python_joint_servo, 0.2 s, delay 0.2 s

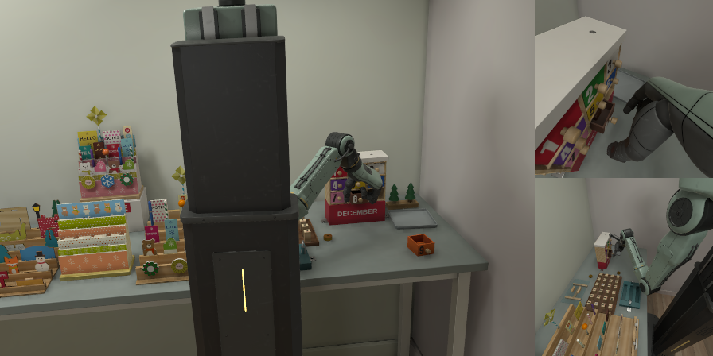R joints 49 4 121 -3 -91 43, 430 -357 117, 34 18 -92, 10 -98 -15, 45, tips 20 12 149, 19 99 150, 8 52 89, -13 49 80. Torso joints 665. Base. Camera -1219 -98 781, 94 3 -33, 1 -100 -5
arm.servo_j([0.853, 0.069, 2.111, -0.049, -1.589, 0.752])
arm.gripper.move(0.045)
arm.move_thumb(0.020, 0.012, 0.149)
arm.move_index(0.019, 0.099, 0.150)
arm.move_middle(0.008, 0.052, 0.089)
arm.move_ring(-0.013, 0.049, 0.080)
torso.move(0.665)
base.move(0.000, 0.000, 0.000)

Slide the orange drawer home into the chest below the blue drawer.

arm.servo_j([0.808, 0.008, 2.182, -0.071, -1.607, 0.791])
arm.move_ring(-0.013, 0.048, 0.079)
